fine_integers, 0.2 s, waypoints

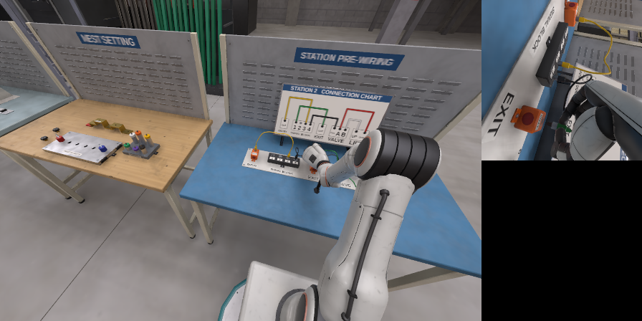R 809 -65 90, 77 -46 -45, 53 85 5, 0, tips 25 51 154, 26 79 157, 9 65 88, -14 62 78, -31 60 71. Base. Camera 20 178 780, 67 19 -72, 27 -96 0
80889,-6465,8963,5954,19589,-3018,0,2457,5054,15431,2589,7887,15705,902,6475,8824,-1415,6173,7834,-3131,5959,7127,0,0,0

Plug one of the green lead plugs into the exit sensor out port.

80774,-6380,7725,5953,19593,-3026,46,2567,6102,14986,2798,6758,15131,903,6440,8766,-1479,6163,7821,-3064,5941,7133,8,-18,0
